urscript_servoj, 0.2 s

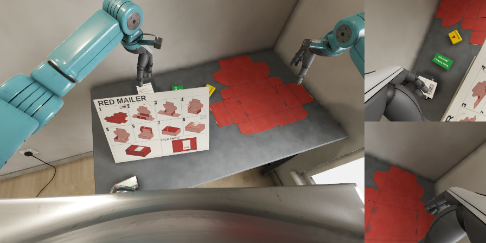R joints 39 50 -28 86 42 -78 31, 525 -425 1169, -11 3 -99, 95 -29 -12, 93, tips 15 -6 125, 21 102 126, 4 101 126. L joints 61 14 -54 73 43 -96 31, 517 110 1166, -39 14 -91, -90 16 41, 63, tips 15 -8 125, 21 -85 126, 4 -87 125. Torso joints 566. Base. Camera 82 -3 1607, 50 -2 -86, -4 -100 0
servoj([0.6843, 0.8669, -0.4801, 1.5008, 0.7276, -1.3615, 0.5440]) # right
rq_move(9) # right
set_thumb([0.015, -0.006, 0.125]) # right
set_index([0.021, 0.102, 0.126]) # right
set_middle([0.004, 0.101, 0.126]) # right
servoj([1.0576, 0.2417, -0.9355, 1.2735, 0.7450, -1.6706, 0.5330]) # left
rq_move(87) # left
set_thumb([0.015, -0.008, 0.125]) # left
set_index([0.021, -0.085, 0.126]) # left
set_middle([0.004, -0.087, 0.125]) # left
set_torso([0.566])
set_base([0.000, 0.000, 0.0000])

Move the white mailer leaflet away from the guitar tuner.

servoj([0.6845, 0.8668, -0.4799, 1.4997, 0.7283, -1.3608, 0.5432]) # right
set_thumb([0.015, -0.007, 0.125]) # right
set_index([0.021, 0.101, 0.126]) # right
servoj([1.0685, 0.1600, -0.9515, 1.1661, 0.6997, -1.7177, 0.6620]) # left
rq_move(119) # left
set_thumb([0.015, -0.015, 0.125]) # left
set_index([0.021, -0.077, 0.126]) # left
set_middle([0.004, -0.078, 0.125]) # left
